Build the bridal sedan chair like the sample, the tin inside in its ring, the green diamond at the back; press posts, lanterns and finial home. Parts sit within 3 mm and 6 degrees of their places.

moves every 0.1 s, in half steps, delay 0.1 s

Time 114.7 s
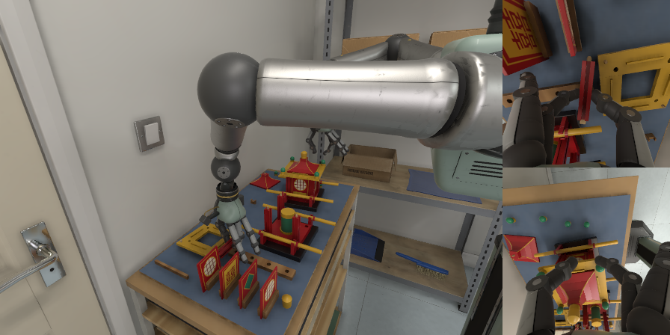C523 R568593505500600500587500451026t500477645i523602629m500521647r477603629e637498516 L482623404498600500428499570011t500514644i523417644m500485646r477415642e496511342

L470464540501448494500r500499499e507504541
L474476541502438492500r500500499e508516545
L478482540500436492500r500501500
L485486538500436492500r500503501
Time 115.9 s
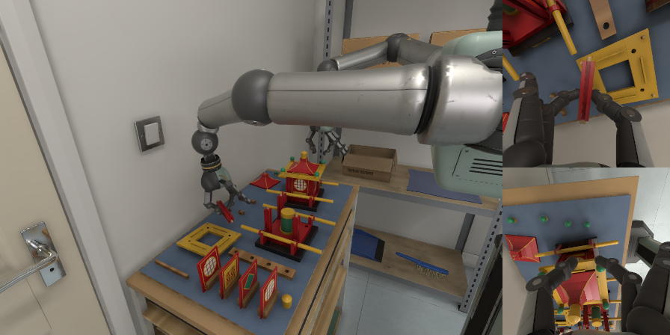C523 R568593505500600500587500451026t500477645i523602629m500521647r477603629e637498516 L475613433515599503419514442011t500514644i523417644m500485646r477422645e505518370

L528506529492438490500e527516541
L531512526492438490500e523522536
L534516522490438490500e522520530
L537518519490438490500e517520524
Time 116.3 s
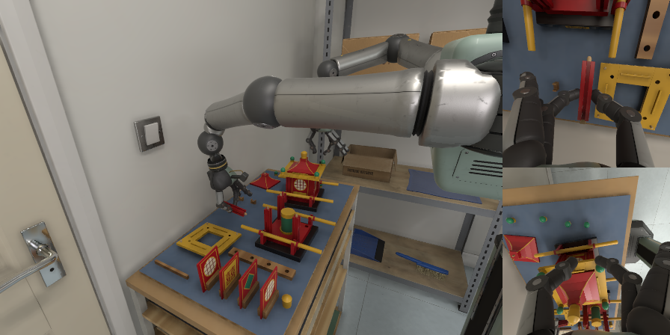C523 R568593505500600500587500451026t500477645i523602629m500521647r477603629e637498516 L481615440521598505456514411011t500514644i523417644m500485646r477422645e509521378

L541522518488442489500e518524521
L543532516490450491500e516534518
L546544513491462494500e514540518
L531542507497478495500
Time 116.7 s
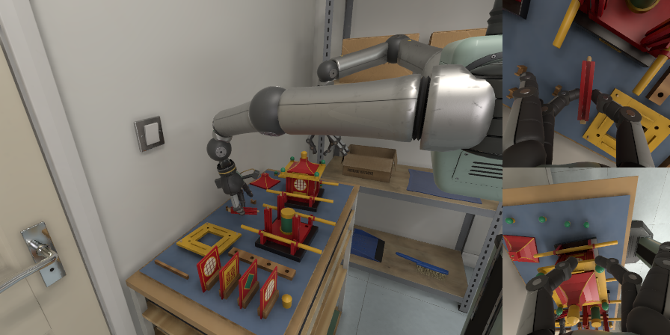C523 R569593505500600500587500451026t500477645i523602629m500521647r477603629e637499516 L490622445526596506495508400011t500514644i523417644m500485646r477422645e512526381

L516536500500492498500
L505516495
L503502495
hold
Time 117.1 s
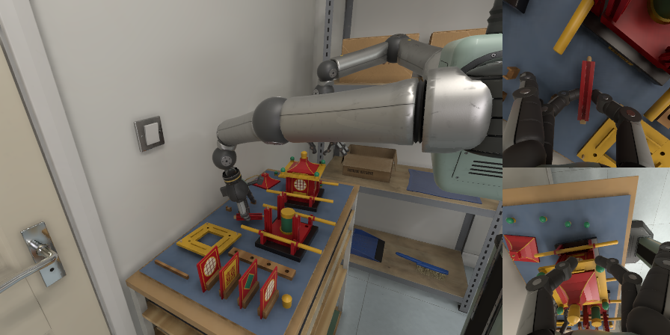C523 R568593505500600500587500451026t500477645i523602629m500521647r477603629e637498516 L493628446527596507502507400011t500514644i523417644m500485646r477422645e514531382

hold
hold
L503498495
L504498493
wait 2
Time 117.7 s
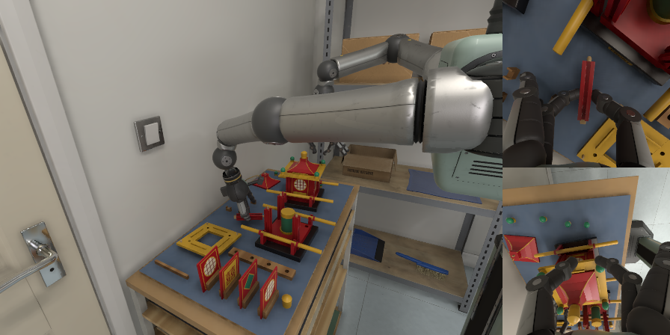C523 R568593505500600500587500451026t500477645i523602629m500521647r477603629e637498516 L493628445527596507502507400011t500514644i523417644m500485646r477422645e513531382

L503496495
hold
L503500495
L507506495
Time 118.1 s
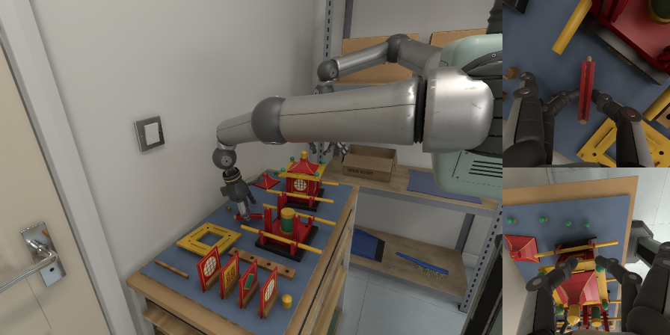C523 R568593505500600500587500451026t500477645i523602629m500521647r477603629e637498516 L493628445527596507502507400011t500514644i523417644m500485646r477422645e513531381

L509512496
L507514495500500498500
L505512495
L503510495
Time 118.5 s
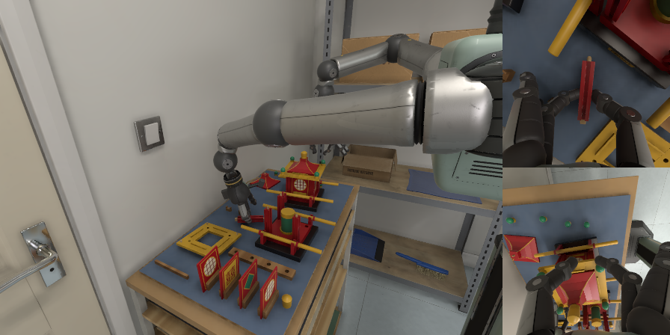C523 R568593505500600500587500451026t500477645i523602629m500521647r477603629e637498516 L494631445527596507502507400011t500514644i523417644m500485646r477422645e514533382

L503508495
L503508495
L503506497
hold
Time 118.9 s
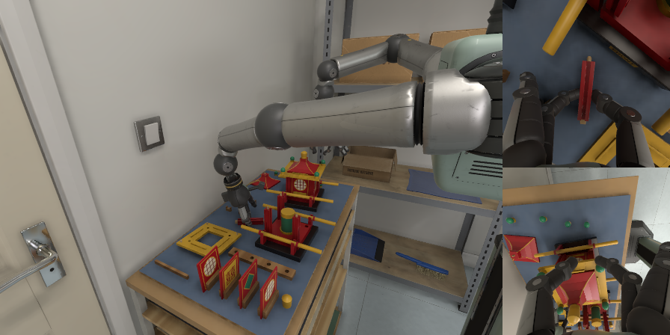C523 R568593505500600500587500451026t500477645i523602629m500521647r477603629e637498516 L494633445527596507502507400011t500514644i523417644m500485646r477422645e515535383

hold
hold
Lt500483492i500495497m500530484
L503498495t500494498i500498499m500511496
Lt500501500i500501500m500500501
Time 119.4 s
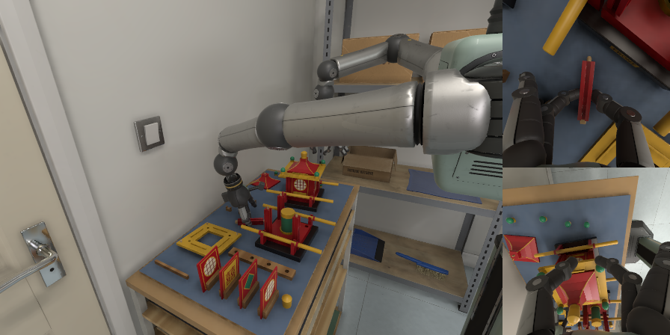C523 R568593505500600500587500451026t500477645i523602629m500521647r477603629e637498516 L494633445527596507502507400012t500514644i523416643m500485646r477422645e515535383

Li500501501m500499500
Lt500501500
Lt500501500i500503502m500500499
L503498495t500504500i500497498m500498499r500495498
Lt500506500m500497499
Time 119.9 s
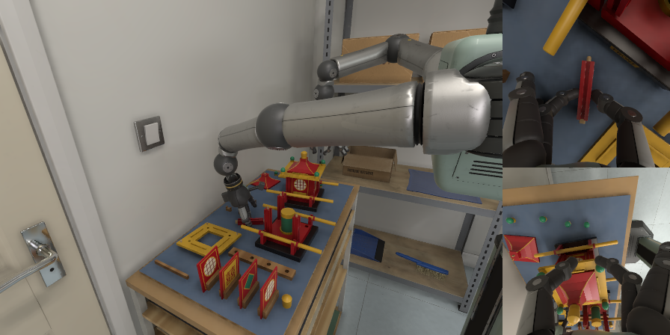C523 R569593505500600500587500451026t500477645i523602629m500521647r477603629e637498516 L494633445527596507502507400016t500516644i523417644m500482647r477422645e515535383

Lt500507500r500496498
L503496495m500499500
L503484495t500508501i500490494m500497501r500492495
L505468495500500502500t500509501i500485490m500494501r500487492
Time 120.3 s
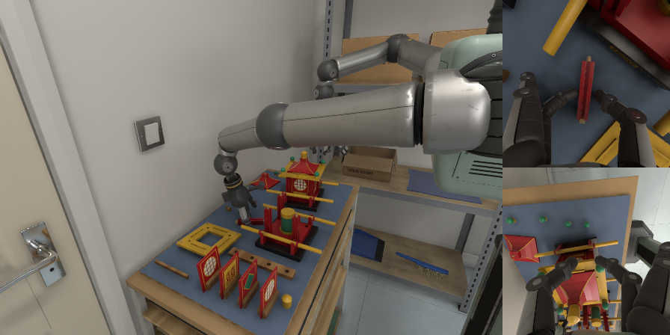C523 R568593505500600500587500451026t500477645i523602629m500521647r477603629e637498516 L494633445527596507502507400025t500522644i523417644m500480646r477417643e515535383

L519456496494502515500t500510501i500488492m500490501r500485490
L535446498487502532500t500507500i500487490m500492500r500488491
L541448501486502536500t500504500i500492493r500492494e496446501
L541466501489504528500i500493494e506454518
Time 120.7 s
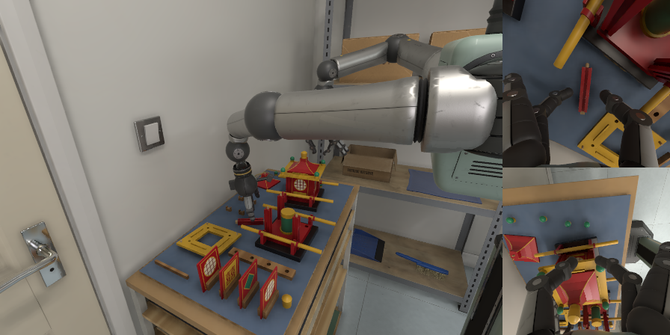C523 R568593505500600500587500451026t500477645i523602629m500521647r477603629e637498516 L498623445512599501500501400043t500531645i523403634m500471647r477402632e510528378

L531484499494502517500r500497498e509472516
L515494497496500507500e509488514
hold
hold
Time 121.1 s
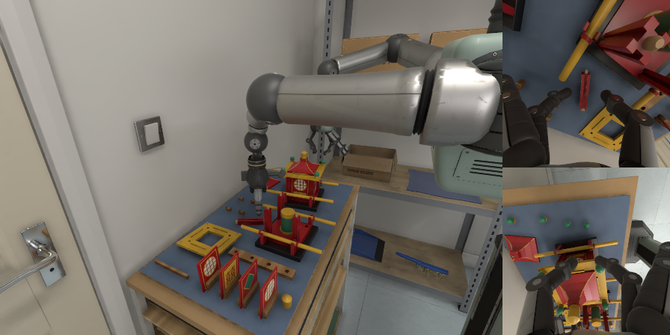C523 R569593505500600500587500450026t500477645i523602629m500521647r477603629e637498516 L503620446501600496499496400045t500532645i523397629m500470647r477398629e511520380

hold
hold
hold
L502500498
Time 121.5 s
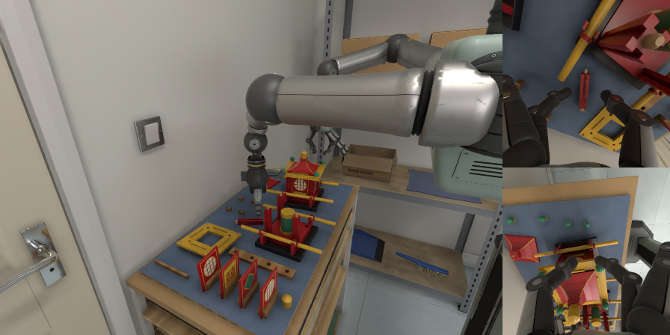C523 R568593505500600500587500451026t500477645i523602629m500521647r477603629e637498516 L503620446501600496499496400045t500532645i523397629m500470647r477398629e511520380

hold
L500500498
L500498498
hold
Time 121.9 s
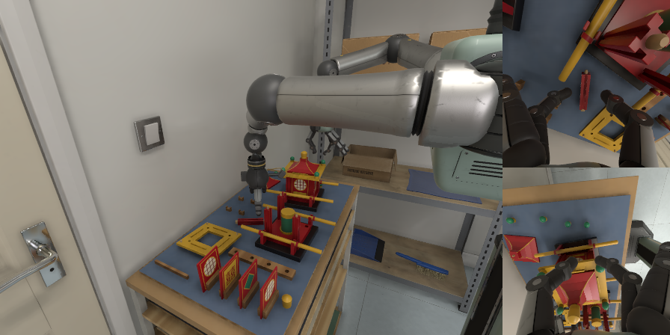C523 R568593505500600500587500451026t500477645i523602629m500521647r477603629e637498516 L503621446501600496499496400045t500532645i523397629m500470647r477398629e511520380

L501500496t500499500m500501500
L501512496504500499500t500495500m500505500
L501526494506502499500
L501540494506502499500t500495500m500505500
L501546496506500499500t500495500m500505500
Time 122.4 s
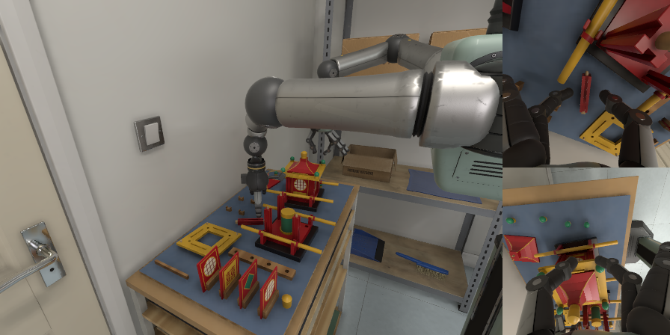C523 R569593505500600500587500451026t500477645i523602629m500521647r477603629e637498516 L503622446501600498499498400040t500530645i523397629m500472647r477398629e510522379

L500542498t500495500m500505500
L500532498t500495500m500505500
L503518497502502500500t500495500m500505500
Lt500495500m500505500
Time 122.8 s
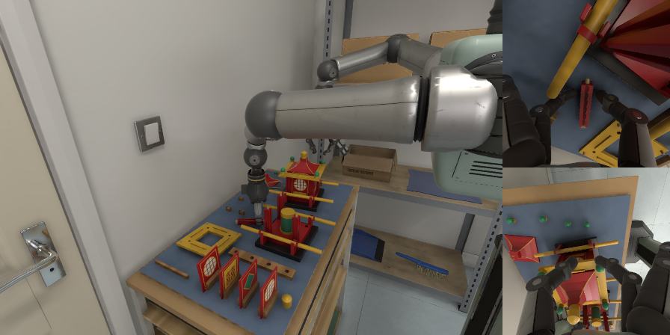C523 R568593505500600500587500451026t500477645i523602629m500521647r477603629e637498516 L503633446502600501499501400028t500524645i523397629m500479647r477398629e510528378

Lt500496500m500505500
Lt500496500m500505500
Lt500496500m500505500
Lt500496500m500505500
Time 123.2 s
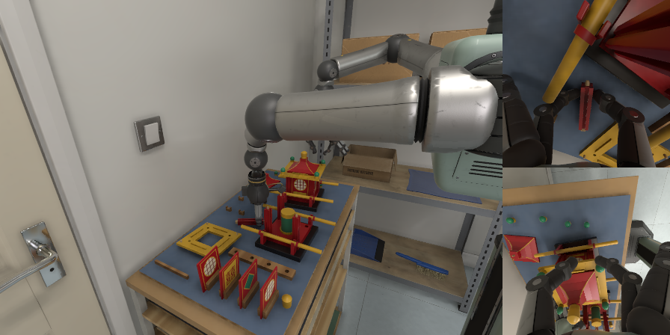C523 R569593505500600500587500451026t500477645i523602629m500521647r477603629e637498516 L503633446502600502498502400017t500519645i523397629m500484647r477398629e510529378

Lt500499499m500503498
Lt500496498i500502502m500508496r500502501
Lt500492497i500506505m500513494r500505505
Li500508506r500506505
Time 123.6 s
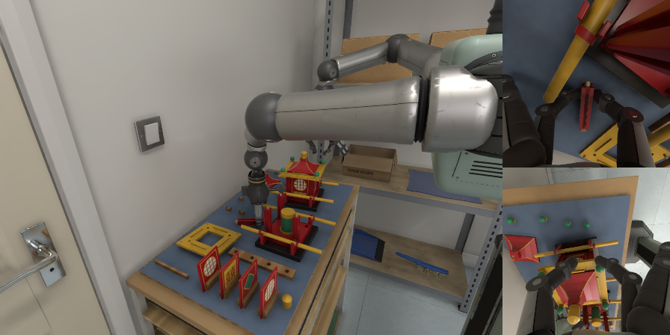C523 R568593505500600500587500451026t500477645i523602629m500521647r477603629e637498516 L503633446502600502498502400014t500518645i523398630m500486646r477399631e510529378

Lt500492497i500507506m500511496r500506505
Li500506505r500506505
Li500507505r500507505
Lr500507505
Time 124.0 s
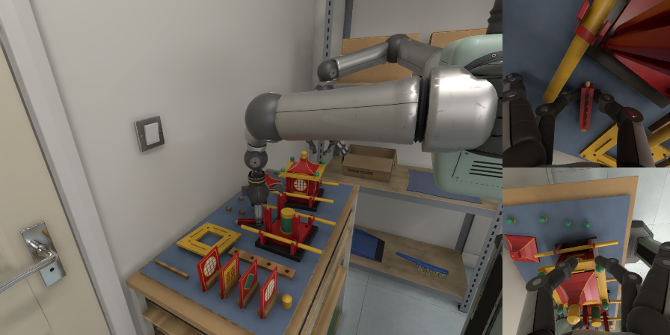C523 R568593505500600500587500451026t500477645i523602629m500521647r477603629e637498516 L503633446502600502498502400013t500517644i523406637m500487646r477406636e510529378

hold
Li500504502r500505503
L498498498i500504502r500503502
Li500505502
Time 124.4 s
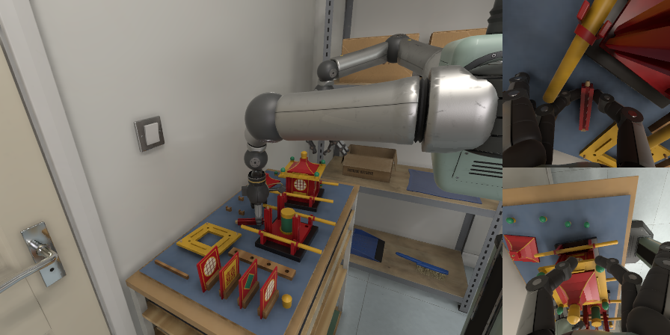C523 R568593505500600500587500451026t500477645i523602629m500521647r477603629e637498516 L503633446502600502498502400013t500517644i523413641m500486646r477413641e510529378

L501498496i500505502r500502501
Li500505502r500501500
L501492496i500505502
L500476498r500502501
L500454498r500504502
